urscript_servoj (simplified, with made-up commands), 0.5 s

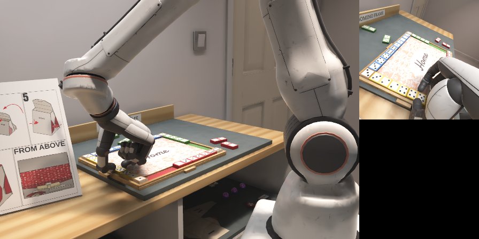R joints -10 11 118 -60 77 126, 532 -63 29, 23 -3 -97, -38 -92 -6, 9, tips 25 44 155, 26 85 157, 9 64 89, -14 61 79, -31 60 72. Torso joints 449. Base. Camera 50 648 372, 39 -89 -24, -92 -40 -2
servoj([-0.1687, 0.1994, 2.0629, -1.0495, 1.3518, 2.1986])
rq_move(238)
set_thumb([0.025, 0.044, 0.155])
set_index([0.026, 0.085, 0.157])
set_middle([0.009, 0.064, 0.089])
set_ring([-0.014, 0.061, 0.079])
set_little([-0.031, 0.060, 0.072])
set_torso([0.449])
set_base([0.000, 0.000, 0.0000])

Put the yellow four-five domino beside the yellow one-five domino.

servoj([-0.1958, 0.2299, 2.0456, -1.0991, 1.4025, 2.2162])
rq_move(255)
set_thumb([0.025, 0.051, 0.152])
set_index([0.027, 0.079, 0.154])
set_ring([-0.014, 0.062, 0.079])
set_base([0.000, 0.000, -0.0001])
